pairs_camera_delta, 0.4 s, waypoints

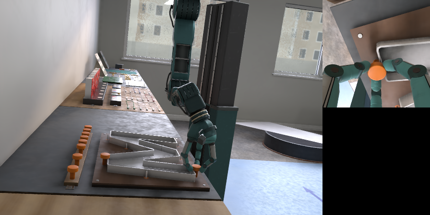R 118 196 1034, -12 97 20, -79 -21 58, 24, tips 0 -20 151, 19 11 152, -17 10 152. Base. Camera 422, 11 -98 -19

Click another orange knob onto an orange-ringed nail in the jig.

position x=-3 y=+17 z=+4 rotation rx=-0.1 ry=+0.0 rz=+0.0 grip=-1 thumb thumb_x=+0 thumb_y=+33 thumb_z=-22 index index_x=-41 index_y=-23 index_z=-36 middle middle_x=+41 middle_y=-22 middle_z=-36 | base forward=+0 left=+0 turn_left=+0.0
